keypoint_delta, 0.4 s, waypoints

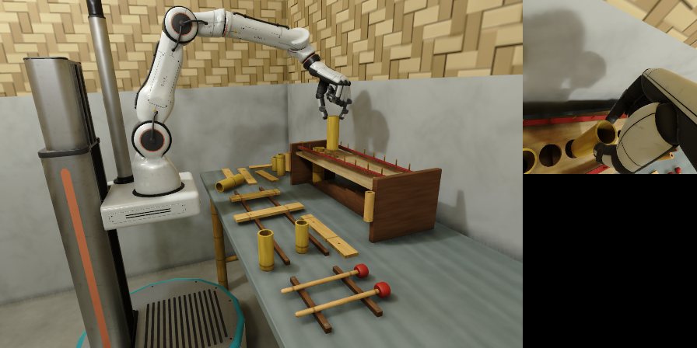R 266 120 1134, -1 100 0, 93 1 -37, 22, tips 21 37 176, 21 96 178, 9 64 89, -15 61 79, -32 60 72. Base. Camera 434, -1 29 96, 100 4 0

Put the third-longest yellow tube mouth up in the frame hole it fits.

R500583501518500497489499508t502524494i504477494m500500500r500500500l501500500 B500500500
